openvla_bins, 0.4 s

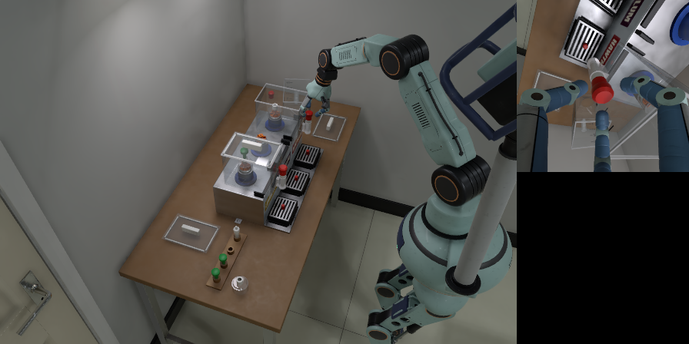R 202 -239 1733, -21 60 77, -91 -41 7, 46, tips 0 -29 147, 30 15 147, -27 14 147. Base. Camera 2078, -2 -69 -72

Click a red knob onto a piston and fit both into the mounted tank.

127 112 73 127 130 126 69 128 130 128 124 126 128 132 126 128 128 128 128
